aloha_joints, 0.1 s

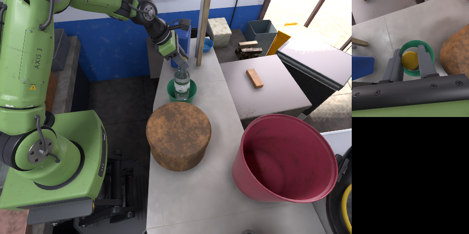R joints -59 40 -15 94 20 26 -137, 449 304 248, 55 -6 -83, -10 -99 1, 30. Torso joints 275. Camera 338 -219 750, 8 50 -86, 99 -15 0
[-1.031, 0.696, -0.261, 1.639, 0.346, 0.448, -2.391, 0.32, 0.275]

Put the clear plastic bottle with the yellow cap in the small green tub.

[-1.019, 0.749, -0.248, 1.678, 0.335, 0.363, -2.350, 0.00, 0.276]
